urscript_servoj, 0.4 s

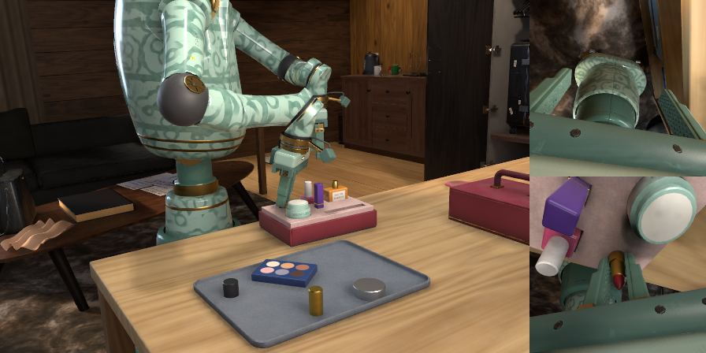R joints -1 53 -29 122 89 -111 101, 231 -286 67, -23 10 -97, -39 -92 0, 18. L joints 58 18 -86 104 90 -111 121, 347 24 114, 0 0 -100, 0 -100 0, 110. Torso joints 372. Base. Camera 185 -1395 394, 1 97 -24, 100 -2 -5
servoj([-0.0252, 0.9274, -0.4985, 2.1304, 1.5541, -1.9321, 1.7544]) # right
rq_move(212) # right
servoj([1.0083, 0.3075, -1.4954, 1.8216, 1.5667, -1.9459, 2.1155]) # left
rq_move(0) # left
set_torso([0.372])
set_base([0.000, 0.000, 0.0000])

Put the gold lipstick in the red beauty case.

servoj([-0.0286, 0.9285, -0.4970, 2.1296, 1.5522, -1.9289, 1.7511]) # right
rq_move(173) # right
